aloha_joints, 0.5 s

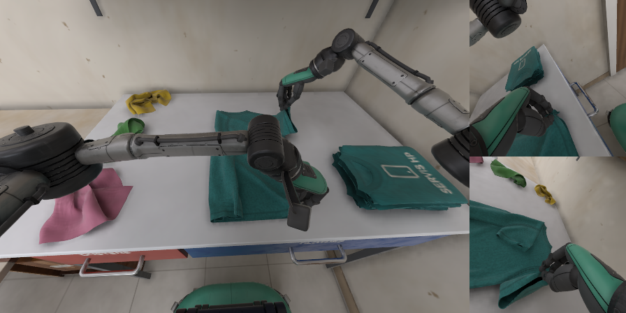R joints 93 40 -67 62 97 -70 -36, 679 -214 918, 1 0 -100, 60 80 1, 0, tips 18 46 122, 26 54 126, 4 52 124, -12 48 122, -28 49 110. L joints 90 15 -84 114 72 -61 14, 337 -163 863, -1 0 -100, -8 100 0, 0, tips 17 -45 122, 22 -59 126, 4 -57 125, -12 -52 122, -28 -54 109. Torso joints 172. Base. Head -3 36. Camera 181 -5 1212, 67 -4 -74, -5 -100 1
[1.573, 0.266, -1.468, 1.982, 1.259, -1.062, 0.236, 0.00, 0.017, -0.045, 0.122, 0.022, -0.059, 0.126, 0.004, -0.057, 0.125, -0.012, -0.052, 0.122, -0.028, -0.054, 0.109, 1.627, 0.699, -1.172, 1.088, 1.685, -1.223, -0.623, 0.00, 0.018, 0.046, 0.122, 0.026, 0.054, 0.126, 0.004, 0.052, 0.124, -0.012, 0.048, 0.122, -0.028, 0.049, 0.110, 0.172, 0.000, 0.000, 0.000, -0.052, 0.621]

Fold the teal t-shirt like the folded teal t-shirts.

[1.578, 0.300, -1.453, 2.011, 1.278, -1.072, 0.228, 0.00, 0.019, -0.067, 0.111, 0.020, -0.042, 0.118, 0.005, -0.049, 0.121, -0.012, -0.052, 0.122, -0.027, -0.054, 0.109, 1.688, 0.621, -1.191, 1.098, 1.668, -1.245, -0.539, 0.00, 0.018, 0.069, 0.110, 0.020, 0.038, 0.118, 0.004, 0.045, 0.121, -0.012, 0.049, 0.122, -0.028, 0.049, 0.110, 0.173, 0.000, 0.000, 0.000, -0.052, 0.621]
